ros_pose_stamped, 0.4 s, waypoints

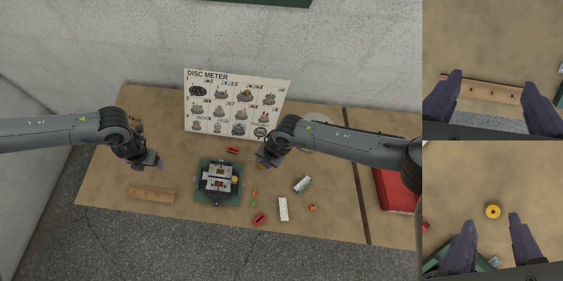R 483 -183 72, 0 0 -100, -50 -86 0, 40. L 395 265 145, 0 0 -100, 0 -100 0, 74. Base. Head 7 66. Camera 219 7 837, 40 5 -91, 12 -99 0
right_pose: {position: {x: 0.4834, y: -0.1829, z: 0.0721}, orientation: {x: 0.966, y: -0.260, z: 0.000, w: 0.001}}
right_gripper: {position: 0.0405}
left_pose: {position: {x: 0.3950, y: 0.2650, z: 0.1453}, orientation: {x: 1.000, y: 0.001, z: 0.000, w: 0.001}}
left_gripper: {position: 0.0742}
base: {forward: 0.0000, left: 0.0000, turn_left: 0.000}
head: {pan: 0.123, tilt: 1.152}

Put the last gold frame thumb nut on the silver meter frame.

right_pose: {position: {x: 0.4829, y: -0.1831, z: 0.0172}, orientation: {x: 0.965, y: -0.260, z: 0.000, w: 0.001}}
left_pose: {position: {x: 0.3949, y: 0.2651, z: 0.1453}, orientation: {x: 1.000, y: 0.001, z: 0.000, w: 0.001}}
base: {forward: 0.0000, left: -0.0001, turn_left: 0.000}
